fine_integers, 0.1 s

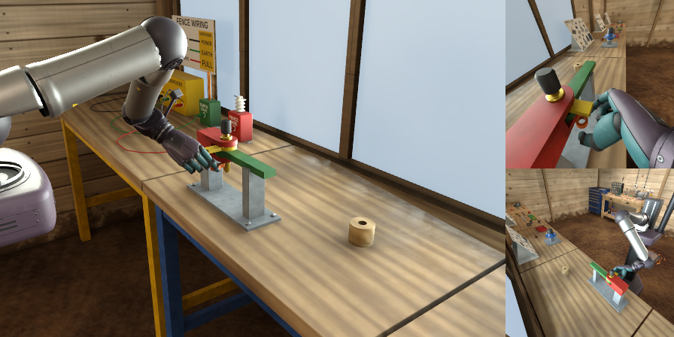R 602 146 924, 66 -3 -75, -6 -100 -1, 26, tips 15 18 124, 15 75 126, 6 44 74, -10 40 65, -21 39 58. Base. Camera -19 -823 1381, 58 72 -38, 78 -62 0
60183,14575,92408,29288,-860,10976,2639,1499,1814,12420,1484,7545,12550,637,4361,7391,-955,3960,6501,-2082,3866,5824,0,0,0

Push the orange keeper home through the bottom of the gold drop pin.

55982,14878,92929,29289,-863,10972,2634,1507,1806,12421,1476,7580,12546,636,4397,7330,-958,4060,6554,-2087,3831,5849,13,15,1
